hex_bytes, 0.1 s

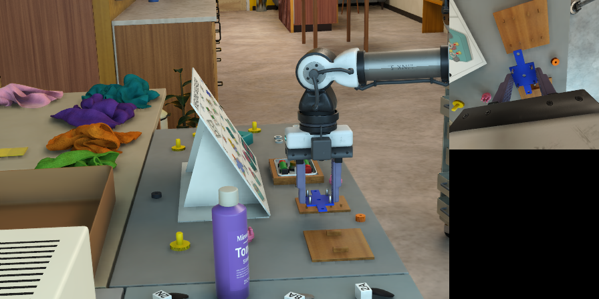R 146 446 1178, 0 100 -1, 100 0 1, 47. Base. Camera 497, -1 29 96, 100 4 0

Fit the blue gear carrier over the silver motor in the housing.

9707F17CA800800800A4F800800800
